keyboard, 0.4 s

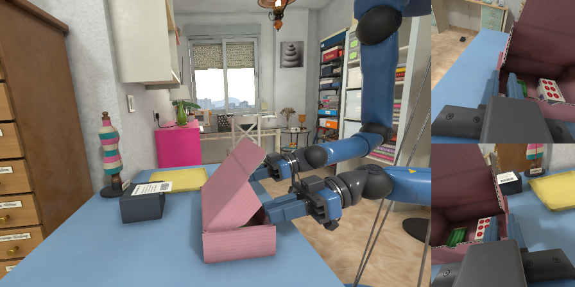R 84 229 587, -97 20 -10, -10 1 100, 18. L 105 230 380, -97 20 -11, -11 -2 99, 18. Base. Camera 325, -1 20 98, 100 6 0

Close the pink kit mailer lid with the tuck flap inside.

R> d22 r26 s8 i8 q5 l5 z37 L> d22 r1 s34 i2 e4 l6
